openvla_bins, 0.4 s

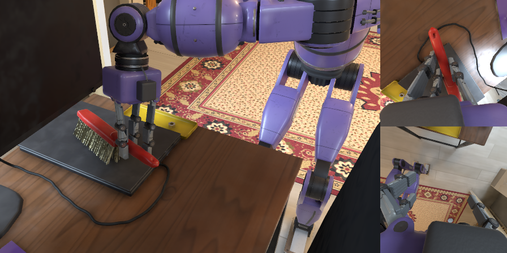R -47 -358 974, -1 80 59, -89 -28 36, 128. L -120 41 763, -6 94 34, -76 18 -62, 25. Camera 575, 1 -80 -59

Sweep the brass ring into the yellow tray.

128 128 128 128 128 128 255 158 112 150 128 128 128 0
